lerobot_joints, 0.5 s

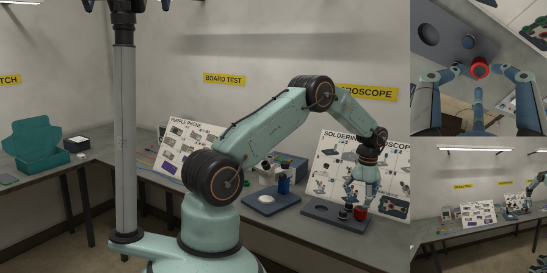R joints 41 52 69 6 54 66, 456 -414 98, -1 0 -100, -34 -94 0, 56, tips 0 -36 146, 31 18 147, -31 18 147. Torso joints 270. Base. Camera -697 -218 686, 90 31 -31, 33 -95 -1
{"j1.pos": 40.7, "j2.pos": 51.6, "j3.pos": 68.5, "j4.pos": 6.2, "j5.pos": 54.2, "j6.pos": 65.6, "grip.pos": 39, "thumb_x.pos": 0.0, "thumb_y.pos": -35.8, "thumb_z.pos": 146.4, "index_x.pos": 31.3, "index_y.pos": 18.0, "index_z.pos": 146.6, "middle_x.pos": -31.2, "middle_y.pos": 17.9, "middle_z.pos": 146.5, "t1.pos": 270.5, "forward.pos": 0.0, "left.pos": 0.0, "turn_left.pos": 0.0}

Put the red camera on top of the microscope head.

{"j1.pos": 40.4, "j2.pos": 55.6, "j3.pos": 67.0, "j4.pos": 6.3, "j5.pos": 51.7, "j6.pos": 65.5, "grip.pos": 40, "thumb_x.pos": 0.0, "thumb_y.pos": -36.0, "thumb_z.pos": 146.4, "index_x.pos": 31.6, "index_y.pos": 17.9, "index_z.pos": 146.9, "middle_x.pos": -31.6, "middle_y.pos": 17.8, "middle_z.pos": 146.8, "t1.pos": 270.5, "forward.pos": 0.0, "left.pos": 0.1, "turn_left.pos": 0.0}
